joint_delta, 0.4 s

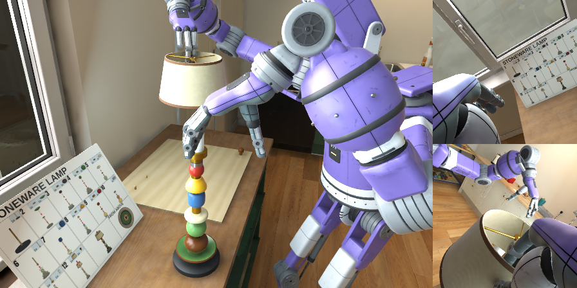R joints 129 59 -77 82 137 -93 -45, 432 -224 547, 1 17 -98, 8 98 17, 0, tips 16 39 124, 23 54 125, 6 53 125, -10 37 60. L joints 94 47 -31 102 75 -105 17, 493 229 483, 0 0 -100, -91 42 -1, 96, tips 15 12 123, 21 -106 124, 4 -106 125, -13 -107 122. Torso joints 494. Base. Camera 675 669 722, -31 -84 -44, -94 34 3

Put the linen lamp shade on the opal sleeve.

R517362495435473555552500t502516493i498491497m500491495r500500500 L505499500499501497501500 T498
